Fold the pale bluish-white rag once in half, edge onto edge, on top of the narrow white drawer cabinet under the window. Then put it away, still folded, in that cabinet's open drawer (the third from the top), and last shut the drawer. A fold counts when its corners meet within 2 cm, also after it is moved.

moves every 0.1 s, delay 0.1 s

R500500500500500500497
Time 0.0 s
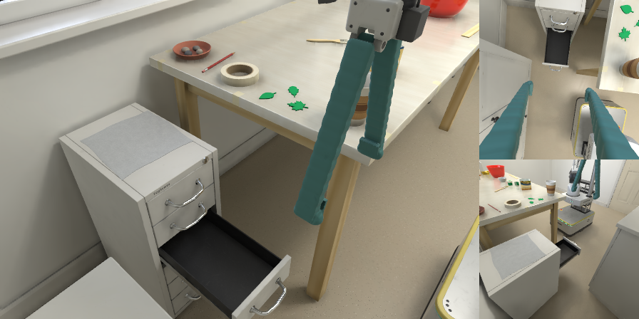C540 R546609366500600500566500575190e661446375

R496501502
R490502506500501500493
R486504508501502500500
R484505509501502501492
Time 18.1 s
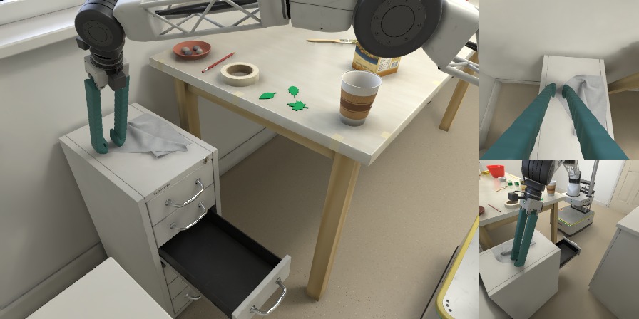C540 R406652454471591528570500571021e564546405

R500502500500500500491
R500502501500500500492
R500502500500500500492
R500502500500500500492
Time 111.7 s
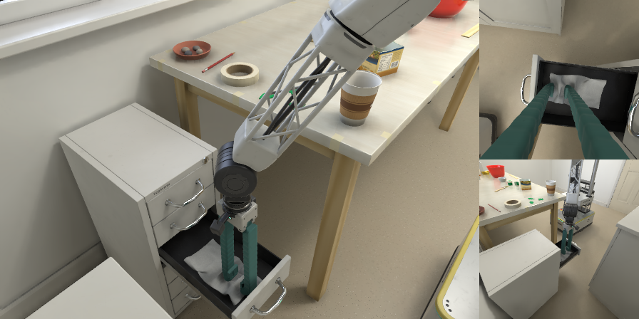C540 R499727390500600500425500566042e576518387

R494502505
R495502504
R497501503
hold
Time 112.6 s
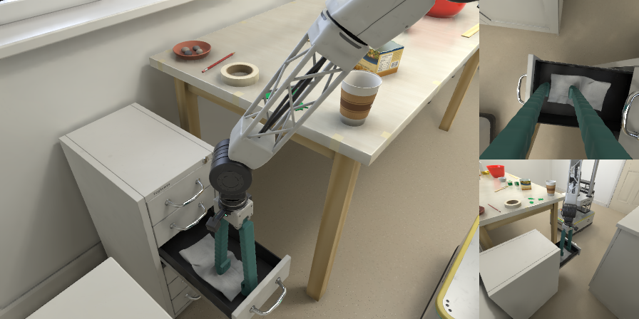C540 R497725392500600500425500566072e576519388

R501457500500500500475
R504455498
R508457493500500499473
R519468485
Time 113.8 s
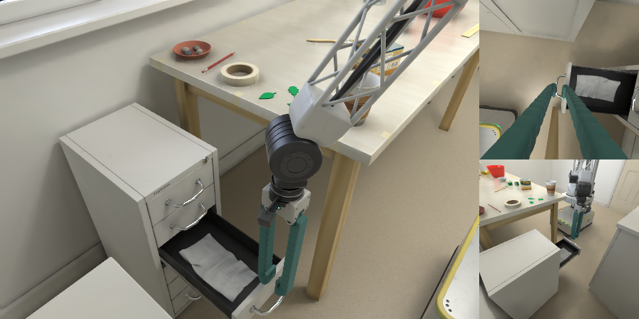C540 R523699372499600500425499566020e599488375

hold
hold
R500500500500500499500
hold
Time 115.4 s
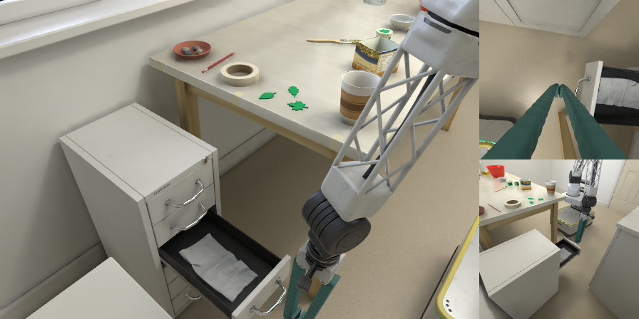C540 R536725360494600506425492566000e590500361

hold
R494499506501500501500
R488499511
R484500513501500501500
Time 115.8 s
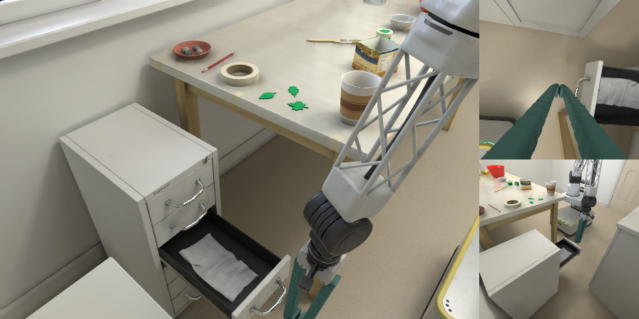C540 R536725361493600506425491566000e590500361

R483500515501500502500
R479500518502500502500
R474499522502500503500
R470499526502500503500
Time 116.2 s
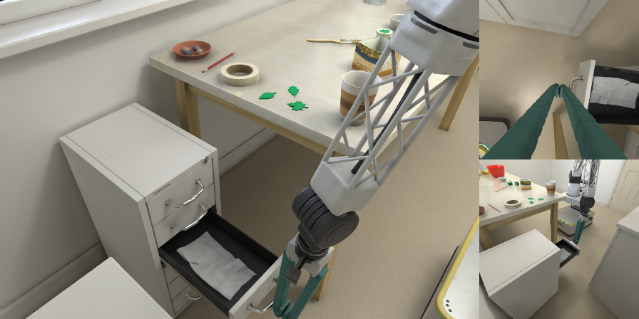C540 R528725367491599508425488566000e588502365

R468498528503500503500
R467499528503500503500
R467499528503500503500
R467499529503500503500
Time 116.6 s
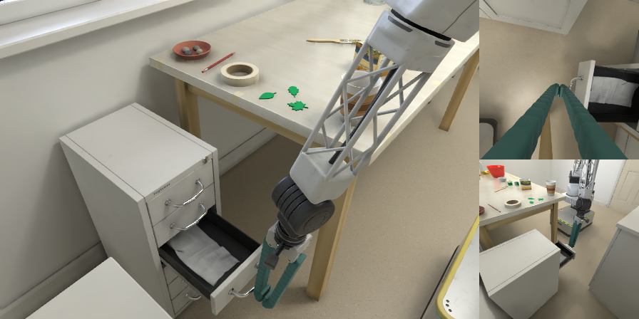C540 R516725378488599511426483565000e585505371

R468499528503500503500
R467499528503500504500
R467499528
R467499528502500503500
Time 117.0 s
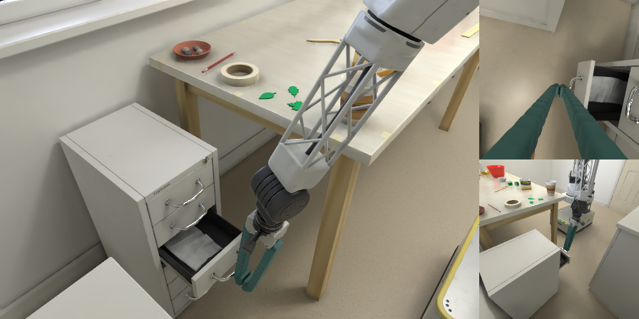C540 R502725390484598514427479565000e582510377

R467499528503500504500
R468499528503500504500
R469499527503500503500
R472499524502500502500
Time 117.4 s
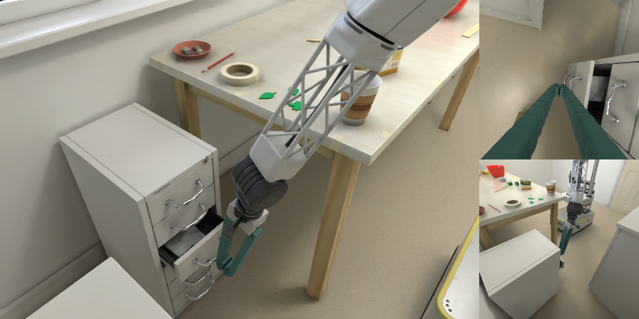C540 R489725402480597517428474564000e578514383

R478499519501500502500
R484499514501500502500
R487499511
R488499510
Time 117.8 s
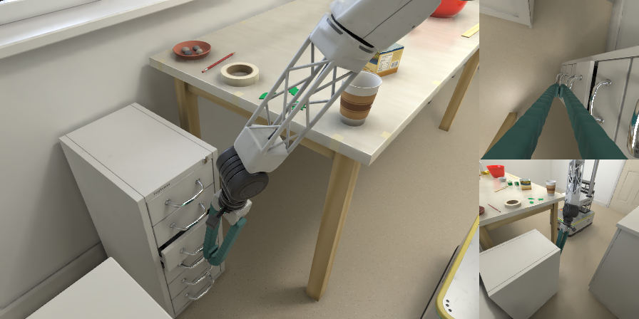C540 R479725411479596519428472564000e576519387

R489499509
R494500505
R498499502
hold
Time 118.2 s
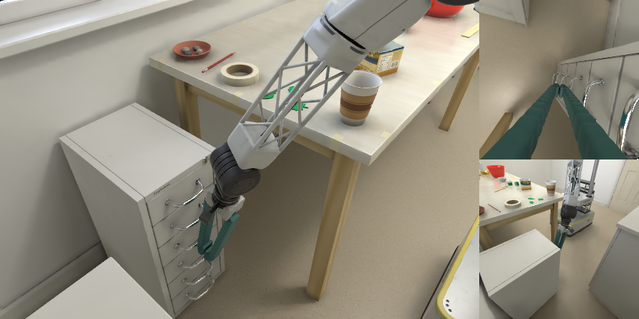C540 R475725414479596519428471563000e575521389

hold
R500500500
R505499496
R513496489499500499500
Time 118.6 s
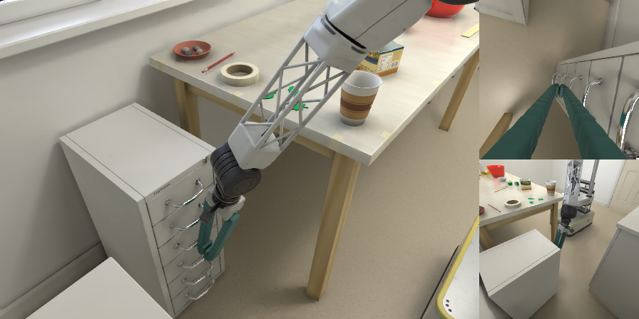C540 R475725414478596519428471563000e575521389

R521492481499500499510
R528490477498500498500
R530485475498500497523
R528477476497500496500
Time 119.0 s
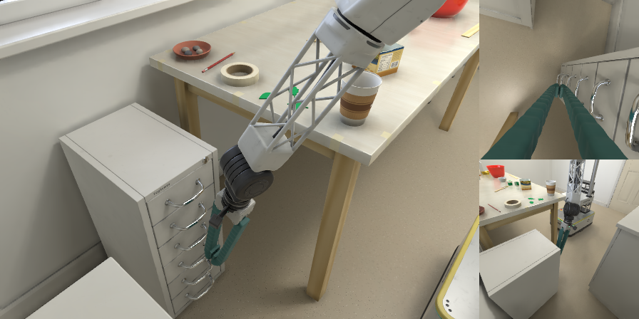C540 R483722407479596518428472564000e578515385

R525472479497500496536
R521470483497500496500
R518469484497500496538
R517469485497500495500
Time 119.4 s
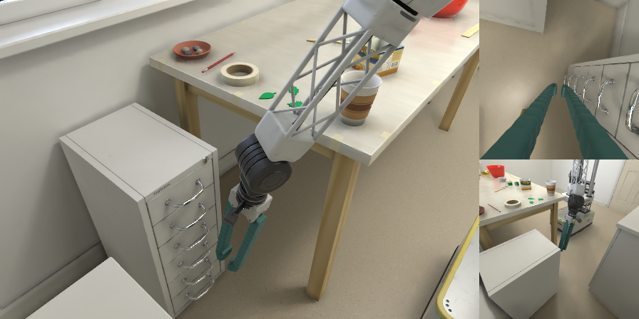C540 R493711398482597515427476564021e586503382

R517468486497500495534
R516469486497500496500
R514473488497500496522
R511480491
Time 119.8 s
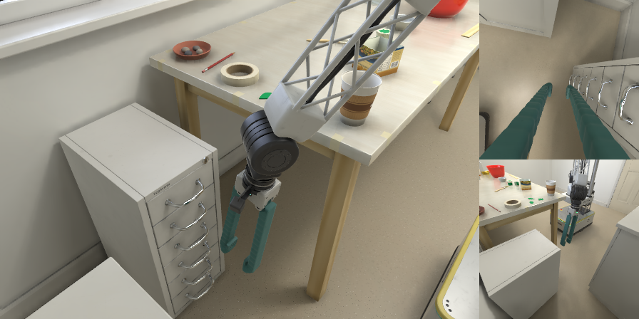C540 R500698392487598512426482565057e594493380

R507488495
R503494498499500499500
hold
R500500500
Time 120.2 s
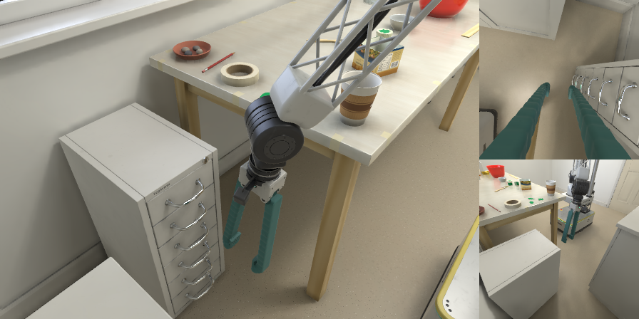C540 R504692389489599510426485565070e598489379

hold
hold
hold
hold
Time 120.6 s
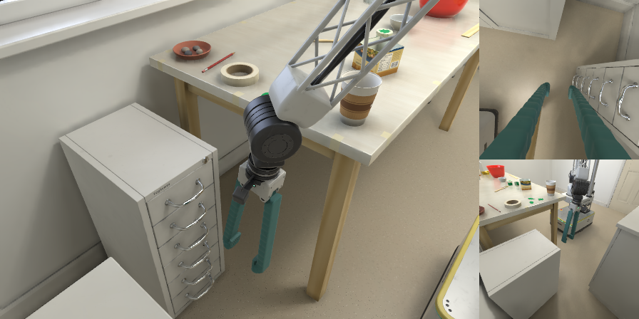C540 R504692389489599509426486565070e598490380

hold
hold
hold
hold
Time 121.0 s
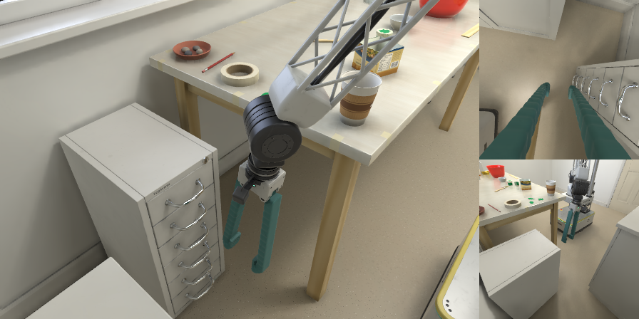C540 R504692389489599509426486565070e598490380

hold
hold
hold
hold
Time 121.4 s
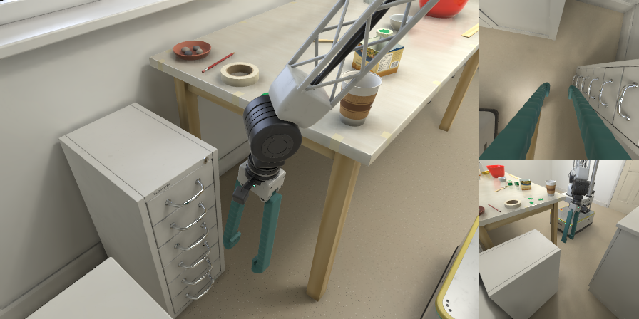C540 R503692389489599509426486565070e598490380

done
